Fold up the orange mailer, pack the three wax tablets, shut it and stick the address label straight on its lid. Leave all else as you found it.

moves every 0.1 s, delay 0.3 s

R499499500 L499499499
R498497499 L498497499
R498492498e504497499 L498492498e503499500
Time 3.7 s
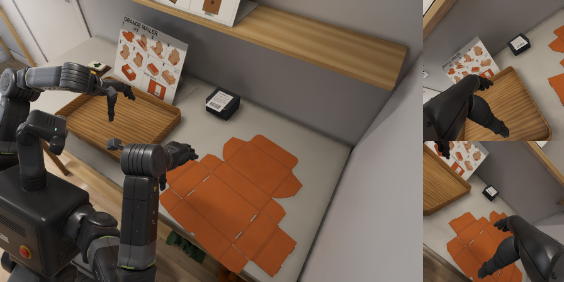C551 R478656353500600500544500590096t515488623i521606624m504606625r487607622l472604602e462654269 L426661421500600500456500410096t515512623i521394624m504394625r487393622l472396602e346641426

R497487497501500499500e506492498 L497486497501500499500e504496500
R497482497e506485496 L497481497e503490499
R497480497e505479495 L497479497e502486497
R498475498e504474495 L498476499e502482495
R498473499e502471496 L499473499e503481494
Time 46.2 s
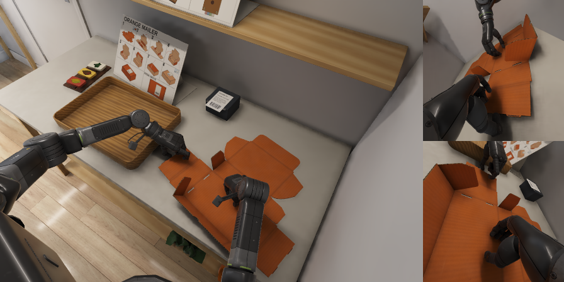C551 R524714360503600493468507594036t515521624i521571626m504573625r488573622l472575609e515673267 L472713403520598494407521529032t514486608i516422607m507457574r490460566l478461560e379660373

Ri501511501 L508501492t505496498
L501510499
L495517505
L493521508
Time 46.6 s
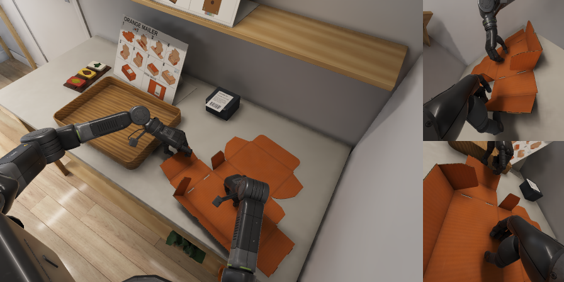C551 R524714360503600493468507594036t515521624i521572626m504573625r488573622l472575609e515673267 L475706400520598495407521529029t516483607i516422607m507457574r490460566l478461560e378657375

L493522508t502501500
L495522506
L497521504t501502500
L499514503t500502500
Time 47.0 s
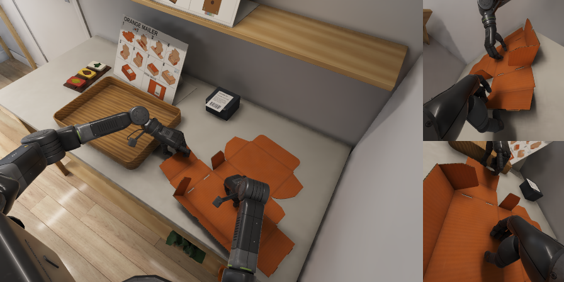C551 R524714360503600493468507594037t515521624i521573625m504572625r488573622l472575609e515673267 L472710403520598494407521530027t517481606i516422607m507457574r490460566l478461560e378658374

Rm499500500 Lt498502500
Lt497502500
L501500500t497501500
L502500499
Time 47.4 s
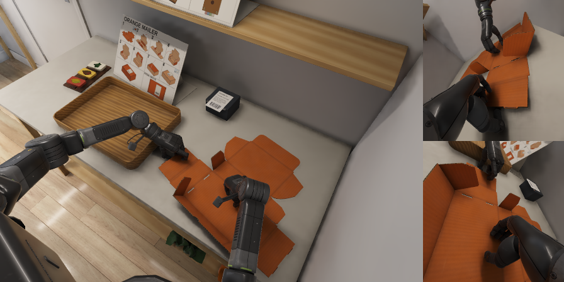C551 R524714360503600493468507594037t515521624i521573625m504573625r488573622l472575609e515673267 L471718404520598493407521529028t519482606i516422607m507457574r490460566l478461560e380661372

L509500496
L515499492
Ri502509502m501501500 L516492490
L513483491
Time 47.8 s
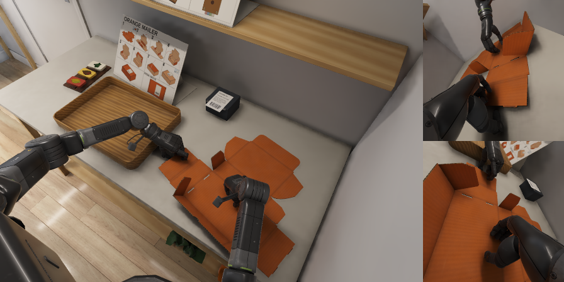C551 R524714360503600493468507594037t515521624i521573625m503572625r488573622l472575609e515673267 L470718404520598494407521529029t516483607i516422607m507457574r490460566l478461560e380661372

L511472492
L511465491t500501500
L515460486e497485508
L519459481499500499500e501485508
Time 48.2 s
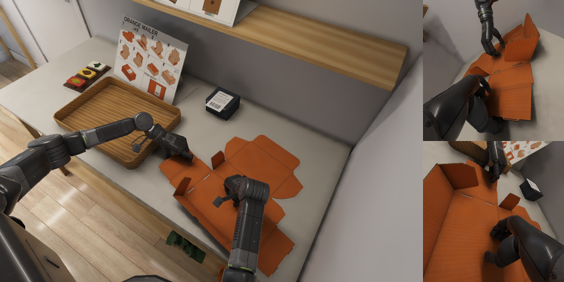C551 R524714360503600493468507594037t515521624i521573625m504573625r488573622l472575609e515673267 L476715401520598494407521529029t516483607i516422607m507457574r490460566l478461560e381661373

L525460476499500498500e506489507
L529466472499500498500t501499500i500501500e511493505
L533474468499500498500e517497503
L535480465499500498500t501500500i500502500e521499501
